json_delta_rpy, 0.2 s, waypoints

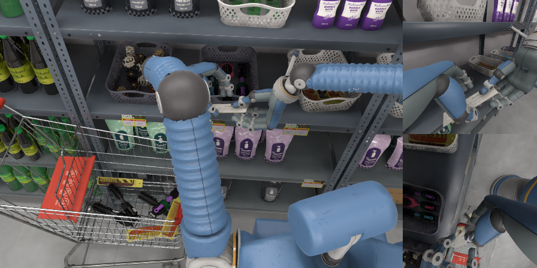R 603 219 1125, 27 86 -43, -12 -41 -90, 1, tips 26 59 198, 36 87 199, 7 86 200, -22 82 194. L 621 292 1139, -13 -48 -87, -92 38 -8, 74, tips 26 -25 198, 42 -125 200, 11 -125 199, -18 -65 107. Camera -322 290 2133, 62 5 -78, 7 -100 0

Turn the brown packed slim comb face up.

{"right": {"position": {"x": -0.4, "y": -0.3, "z": 0.2}, "rotation": {"roll": -4.1, "pitch": -10.8, "yaw": 5.9}, "grip": 0.00, "thumb": {"thumb_x": 0.8, "thumb_y": 12.1, "thumb_z": -3.6}, "index": {"index_x": 0.2, "index_y": -6.0, "index_z": -2.0}, "middle": {"middle_x": 0.6, "middle_y": -4.3, "middle_z": -1.9}, "ring": {"ring_x": 0.0, "ring_y": 0.3, "ring_z": 0.0}}, "left": {"position": {"x": 3.0, "y": 11.5, "z": 22.1}, "rotation": {"roll": 0.1, "pitch": 0.0, "yaw": -0.1}, "thumb": {"thumb_x": 0.1, "thumb_y": 0.1, "thumb_z": 0.0}, "index": {"index_x": 0.0, "index_y": -0.3, "index_z": -0.3}, "middle": {"middle_x": 0.0, "middle_y": -0.1, "middle_z": -0.1}, "ring": {"ring_x": 0.0, "ring_y": 0.1, "ring_z": -0.5}}}
